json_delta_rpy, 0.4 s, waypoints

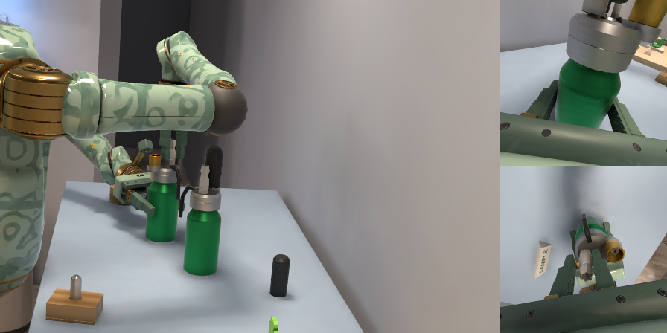R 456 -16 1044, 1 0 -100, -100 -3 -1, 25. L 441 -25 930, 5 -98 -19, -100 -5 0, 66. Base. Camera -435 -1422 1457, 60 76 -25, 80 -60 9

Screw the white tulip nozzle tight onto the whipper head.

{"right": {"position": {"x": 0.2, "y": -0.9, "z": 0.7}, "rotation": {"roll": -0.3, "pitch": 0.3, "yaw": 55.1}}, "left": {"position": {"x": 0.3, "y": -0.3, "z": -0.4}, "rotation": {"roll": 0.2, "pitch": -0.4, "yaw": -4.7}, "grip": 0.50}, "base": {"forward": 0.0, "left": -0.1, "turn_left": 0.0}}
